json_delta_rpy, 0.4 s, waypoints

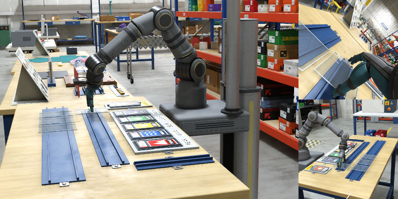R 481 -30 22, 2 -1 -100, 0 -100 1, 81, tips 13 -10 103, 18 90 104, 3 90 105. Base. Camera 642 1800 423, -21 -96 -20, -97 22 -2

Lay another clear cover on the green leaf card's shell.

{"arm": {"position": {"x": -0.2, "y": 1.2, "z": -14.5}, "thumb": {"thumb_x": 0.0, "thumb_y": -0.1, "thumb_z": 0.0}, "index": {"index_x": -0.1, "index_y": -0.1, "index_z": 0.0}, "middle": {"middle_x": 0.0, "middle_y": 0.1, "middle_z": -0.1}}, "base": {"forward": 0.1, "left": 0.0, "turn_left": 0.0}}
